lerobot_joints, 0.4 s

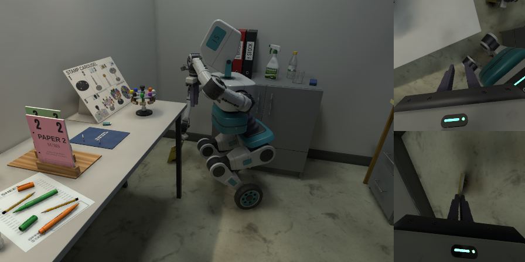R joints 43 60 -112 82 -156 37 43, 308 -490 190, 19 -28 -94, -51 79 -34, 5. L joints 120 31 -77 113 125 -104 47, 306 94 803, 0 -1 -100, -67 -74 0, 32. Torso joints 13. Base. Camera 645 1451 1313, -23 -87 -44, -97 25 2
{"right_j1.pos": 42.6, "right_j2.pos": 59.6, "right_j3.pos": -112.3, "right_j4.pos": 81.6, "right_j5.pos": -155.6, "right_j6.pos": 36.9, "right_j7.pos": 42.8, "right_grip.pos": 4, "left_j1.pos": 119.7, "left_j2.pos": 31.0, "left_j3.pos": -77.1, "left_j4.pos": 113.1, "left_j5.pos": 125.5, "left_j6.pos": -103.6, "left_j7.pos": 47.5, "left_grip.pos": 25, "t1.pos": 12.9, "forward.pos": 0.0, "left.pos": 0.0, "turn_left.pos": 0.0}

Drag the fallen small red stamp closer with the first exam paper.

{"right_j1.pos": 41.2, "right_j2.pos": 59.8, "right_j3.pos": -111.1, "right_j4.pos": 87.3, "right_j5.pos": -156.6, "right_j6.pos": 41.1, "right_j7.pos": 45.4, "right_grip.pos": 0, "left_j1.pos": 119.7, "left_j2.pos": 31.0, "left_j3.pos": -77.1, "left_j4.pos": 113.1, "left_j5.pos": 125.5, "left_j6.pos": -103.6, "left_j7.pos": 47.5, "left_grip.pos": 25, "t1.pos": 13.0, "forward.pos": 0.0, "left.pos": 0.0, "turn_left.pos": 0.0}
